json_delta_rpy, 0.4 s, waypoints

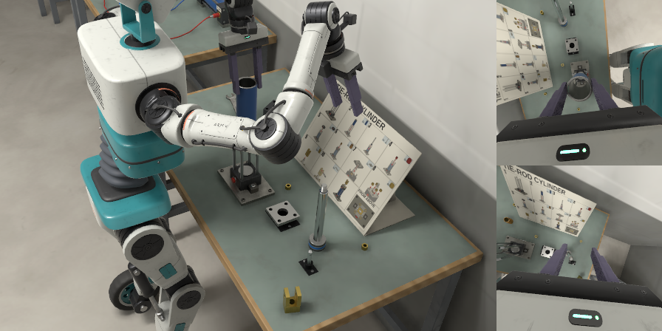R 466 -368 462, 32 -10 -94, 17 -97 16, 60. L 345 -66 376, 0 -17 -98, -100 -1 0, 59. Base. Camera -292 -1310 1278, 35 68 -65, 89 -45 1

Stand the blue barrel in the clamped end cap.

{"right": {"position": {"x": -0.5, "y": 0.1, "z": 0.3}}, "left": {"position": {"x": -1.8, "y": 0.9, "z": -148.2}, "rotation": {"roll": -0.4, "pitch": 0.2, "yaw": -0.5}, "grip": 0.38}, "base": {"forward": -0.1, "left": 0.0, "turn_left": 0.0}}
